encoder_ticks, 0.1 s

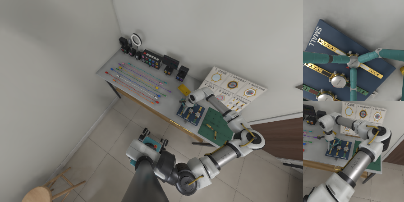R joints 107 38 -110 96 -84 75 -124, 546 -111 5, 0 1 -100, 100 0 0, 21, tips 0 -15 166, 14 9 167, -17 10 166. Torso joints 254. Base. Camera 136 20 952, 31 18 -93, 49 -87 -1
3267,2479,793,3140,1096,2899,637,21,0,-15,166,14,9,167,-17,10,166,254,0,0,2048

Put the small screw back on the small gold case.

3270,2479,786,3141,1096,2893,987,7,0,-5,162,1,1,159,-2,1,157,254,0,0,2048
